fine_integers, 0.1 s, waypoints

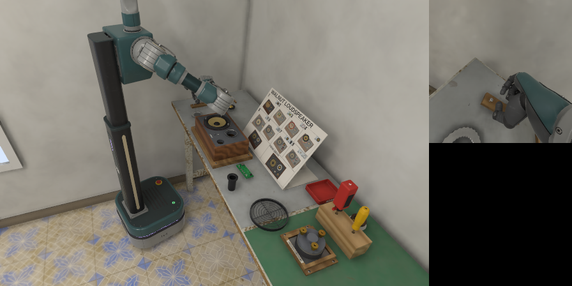R 401 42 34, 2 9 -100, 21 97 9, 8, tips 17 30 106, 18 64 108, 6 44 74, -10 40 66, -22 39 60. Base. Camera -392 -1242 898, 47 63 -62, 82 -57 3
40133,4237,3404,3356,31142,1382,848,1748,3031,10640,1810,6387,10820,628,4371,7399,-975,3991,6572,-2169,3918,5979,0,0,0

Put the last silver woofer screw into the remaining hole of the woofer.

39624,4322,3073,3387,31155,1313,833,1747,2971,10639,1808,6381,10813,628,4357,7363,-978,3983,6570,-2132,3843,5921,9,1,8
